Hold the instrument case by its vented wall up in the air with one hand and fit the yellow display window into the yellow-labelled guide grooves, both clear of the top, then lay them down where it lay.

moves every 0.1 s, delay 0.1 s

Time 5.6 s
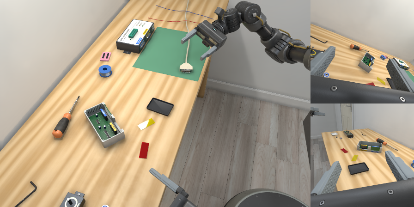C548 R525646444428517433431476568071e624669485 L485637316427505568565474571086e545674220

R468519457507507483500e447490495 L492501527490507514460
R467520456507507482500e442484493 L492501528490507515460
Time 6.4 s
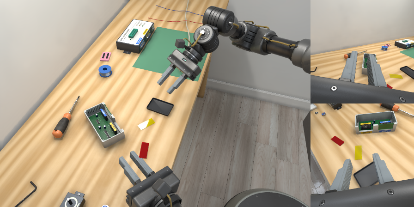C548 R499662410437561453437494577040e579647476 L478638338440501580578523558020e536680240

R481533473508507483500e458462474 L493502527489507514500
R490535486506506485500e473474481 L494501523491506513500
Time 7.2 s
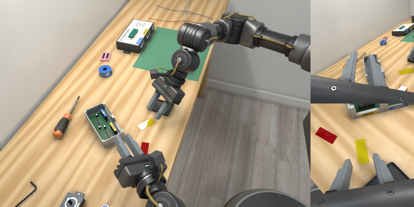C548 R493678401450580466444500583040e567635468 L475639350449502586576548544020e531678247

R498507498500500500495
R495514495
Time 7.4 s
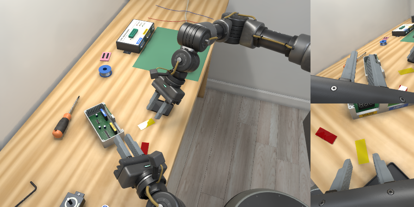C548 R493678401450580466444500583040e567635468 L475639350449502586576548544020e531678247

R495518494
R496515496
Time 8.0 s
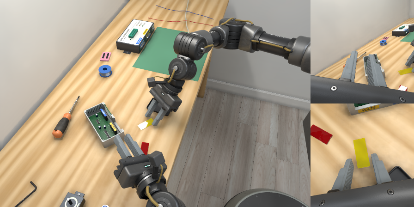C548 R491686399451580466444500583035e566640466 L475639350449502586576548544020e531678247

hold
R500501500500501500487
hold
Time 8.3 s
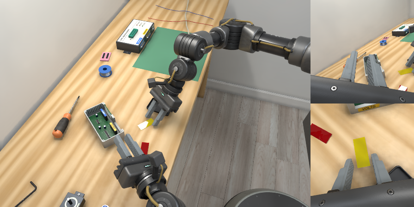C548 R491686399450580466444500583035e566640466 L475639350449502586576548544020e531678247

hold
hold
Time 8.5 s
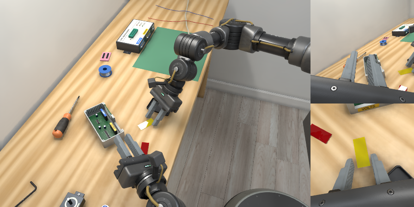C548 R491686399450580466444500583024e566640466 L475639350449502586576548544020e531678247

hold
hold
R499492499500499499500 L497501509496502505500
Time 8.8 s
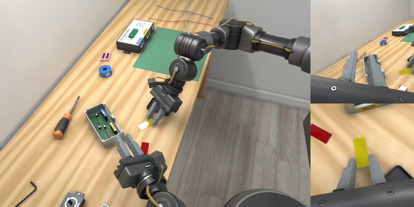C548 R491686399450580466444500583024e566640466 L475639350449502586576548544020e531678247

R499482499499498499500 L494502518492504510500
R497470499498497499500 L493502525490506513500
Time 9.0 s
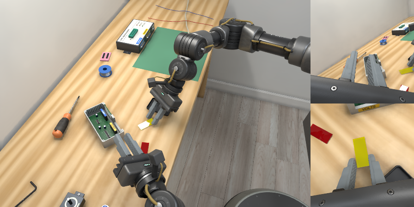C548 R491682399452580465443501582024e565638466 L473639354451504587573557538020e530677250

R495466501497496497500e495473499 L493501527490507514500
R488463501496495496500e493466496 L493502528489507514500
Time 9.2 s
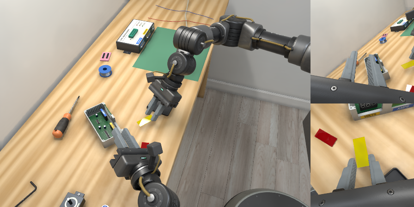C548 R490675399454580462441504580024e565633466 L472640360455506589569566530020e527675253

R480466503495494496500e489467492 L492502526489506514500
R474468503494493496500e488466487 L492502526489507515500
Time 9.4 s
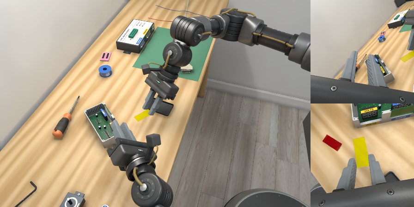C548 R487670399457580459438508578024e563627464 L470640364458508590564573524020e524672257

R471470504494492495500e484464479 L492503527489507515500
R470470504495492495500 L493503528489507514500e484474513
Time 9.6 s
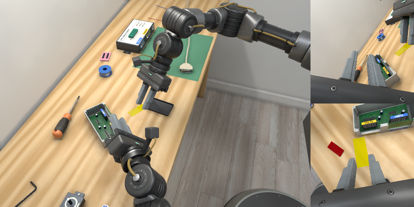C548 R479662400464580451433514573024e560619461 L468641370462511592555582513020e521668260

R471472504495492495500 L493503527489507514500e480457501
R472472503495493496500e479461456 L492501525490506514500e479442494
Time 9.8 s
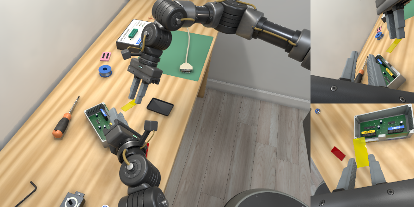C548 R474657401470579447430520569024e555613453 L467641376465515593548588504020e518661262

R475476504495494496500e478460445 L492502522490506513500e481439496
R476477505495495496500e478466434 L493503522491506512500e485442505
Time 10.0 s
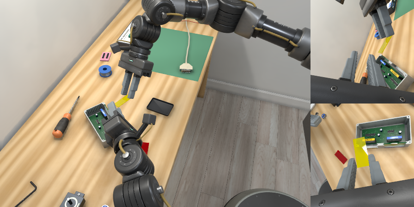C548 R470653401473578444428523566024e551605443 L466642380467517593542591498020e514649261

R477478504495497498500e479482434 L492502521491505512500e488445511
R480479504497497499500e485497450 L492503520491505512500e492450515
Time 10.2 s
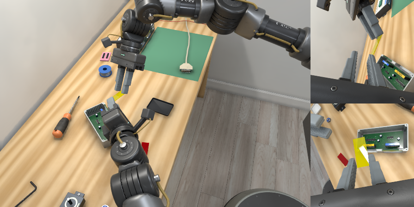C548 R464648402477576440427527562024e547600430 L464642385469521593532594489020e511638263

R486484503498497499500e490506471 L493501519491505511500e494456518
R494491503499497498500e495508486 L496502515493504508500e497469516
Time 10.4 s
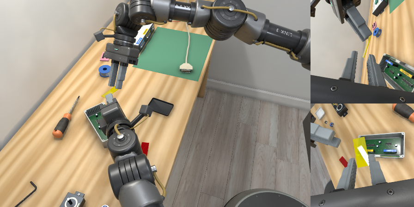C548 R462644403479576439425528560024e545601423 L462643389471524593524595483020e510629266

L498500508e498483509
L500501502499500502500
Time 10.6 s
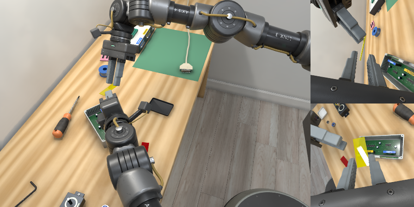C548 R462644403480576438425529559024e544602421 L462643390472525593522596481020e509625269

hold
L500499500500500500500
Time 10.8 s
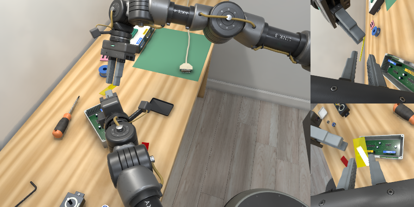C548 R462644403480576438425529560024e544602421 L462643390471525592521596481020e509625269

hold
hold
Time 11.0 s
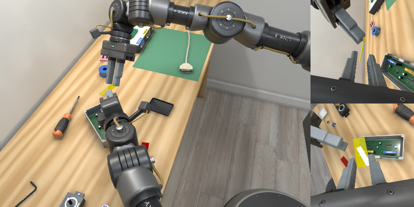C548 R462644403480576438425529560024e544602421 L462643390471525592522596481020e509625269

L498502507500500500494e499497507
R500500500 L495504515e499494516
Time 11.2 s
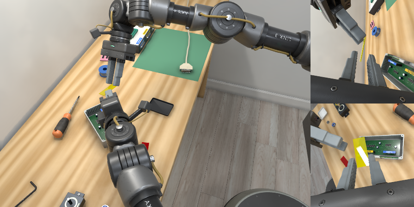C548 R462644403480576438425529560024e544602421 L462643391471525592522596481019e509624270

Re500500499 L494506520500501500500e499492523
L494505519e500492522
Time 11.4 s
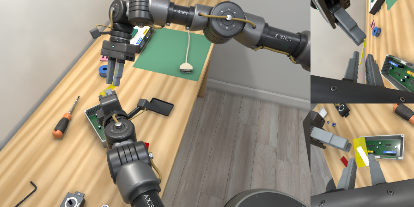C548 R462644403480576438425529560024e544602421 L460644395472525593522596481014e509623274

L496503512e500497515
L499500504501500499500e500499507
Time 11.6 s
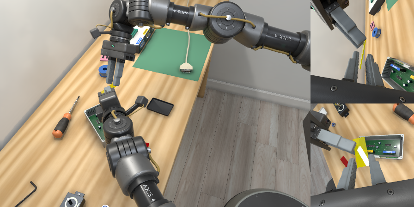C548 R462644403480576438425529560024e544602421 L459645398472525593522596480014e509622278

hold
L500500499500500500486
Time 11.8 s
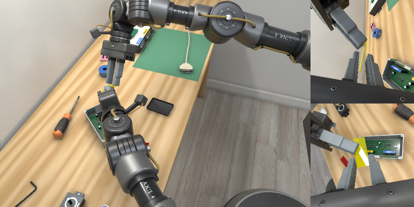C548 R462644403480576438425529560024e544602421 L459645398473525593523596481014e509622278

hold
hold
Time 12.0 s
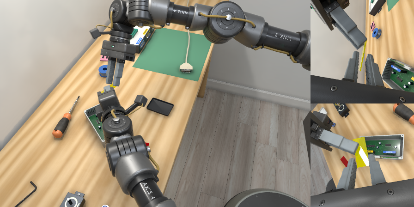C548 R462644403480576438425529560024e544602421 L459645398473525593522596481002e509622278

hold
hold
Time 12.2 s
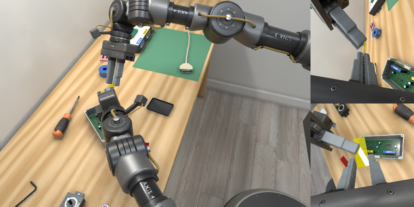C548 R462644403480576438425529560024e544602421 L459645398473525593522596481001e509622278

hold
R500500500500500500513
hold
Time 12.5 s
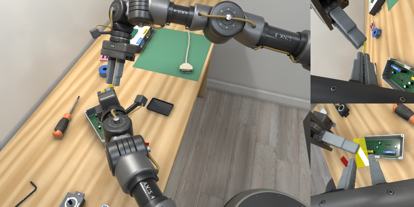C548 R462644403480576438425529560030e544602421 L459645398473525593522596481001e509622278

hold
hold
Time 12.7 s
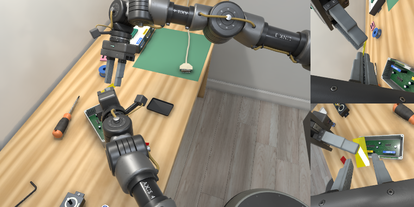C548 R462644403480576438425529560037e544602421 L459645398473525593522596481001e509622278

R501495504 L501500498500497497500
R503487511501502502500 L502499495500493491500e500488497
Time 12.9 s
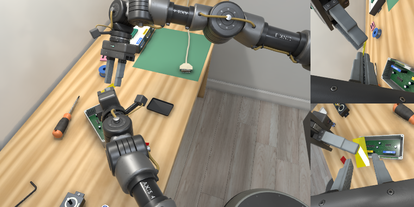C548 R462644403480576438425529560037e544602421 L459645398472525593523595481001e509622278

R500486517502505504479 L502498493499489487500
R494495520503508507500 L503497493499488485500
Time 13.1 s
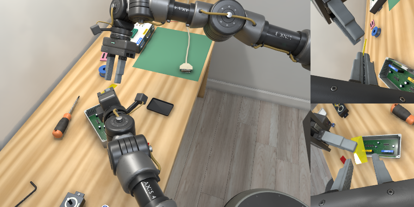C548 R462641408475576440427525563030e546599423 L460645396466529589536592483001e509618277

R485514517504509508500 L504497493499488485500
R477533510504509508500 L502498493499488485500
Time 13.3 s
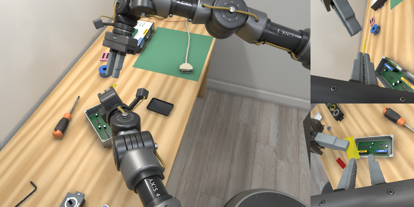C548 R459642410468576443429521567016e546600425 L461644395463532587544589486001e509616276

R472545503504509507500e492529495 L502499492499488485500
R471548501504509507500e494530499 L503499492499488485500
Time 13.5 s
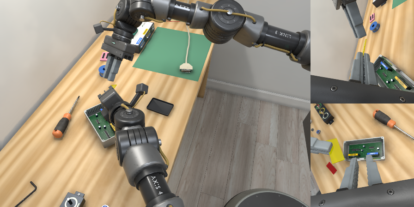C548 R454651411461575447432516572016e544606423 L461644393460537584554584489001e510615276

R472546501504509508500e496529502 L504498492499487485500
R474545501504510508500e497529505 L504498493499488485500
